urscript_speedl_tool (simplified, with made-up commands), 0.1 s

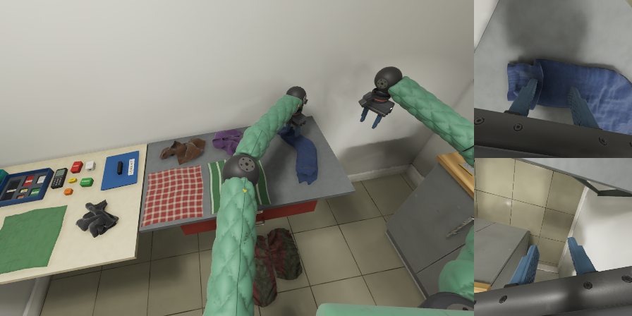R 519 734 806, 0 100 0, -60 0 80, 47. L 215 846 893, 3 100 2, 56 0 -83, 51. Base. Camera 1645, -6 75 65, 100 7 0

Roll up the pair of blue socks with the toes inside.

right: speedl(in_tool([0.000, 0.000, 0.000, 0.00, 0.00, 0.00]), a=5)
right: rq_move(147)
left: speedl(in_tool([-0.013, -0.056, -0.008, -0.05, 0.27, 0.00]), a=5)
left: rq_move(112)
set_base([0.000, 0.000, 0.00])
